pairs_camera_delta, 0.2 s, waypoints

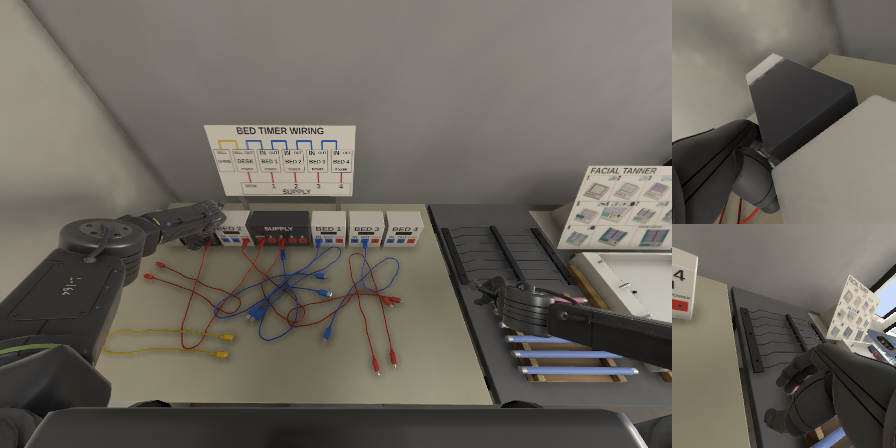R 380 189 586, -10 55 83, 71 -55 45, 27, tips 13 19 104, 17 59 105, 3 59 105, -11 59 102, -23 62 91. L -458 61 792, 0 54 84, 100 0 0, 28, tips 13 -19 104, 18 -59 105, 3 -59 105, -11 -59 102, -23 -60 92. Base. Head 0 50. Camera 705, 0 -64 -77

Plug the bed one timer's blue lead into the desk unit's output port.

R: position x=+0 y=+0 z=+0 grip=+1 thumb thumb_x=+0 thumb_y=+0 thumb_z=+0 index index_x=+0 index_y=+1 index_z=+0 middle middle_x=+0 middle_y=+0 middle_z=+0 ring ring_x=+0 ring_y=+0 ring_z=+0 little little_x=+0 little_y=-1 little_z=+0 | L: position x=+5 y=-9 z=-20 rotation rx=-0.1 ry=+5.0 rz=+3.0 grip=-1 thumb thumb_x=+0 thumb_y=+0 thumb_z=+0 index index_x=+0 index_y=+0 index_z=+0 middle middle_x=+0 middle_y=+0 middle_z=+0 ring ring_x=+0 ring_y=-1 ring_z=+0 little little_x=+0 little_y=+0 little_z=+0 | base forward=+0 left=+0 turn_left=+0.0 | head pan=-0.1 tilt=+0.0
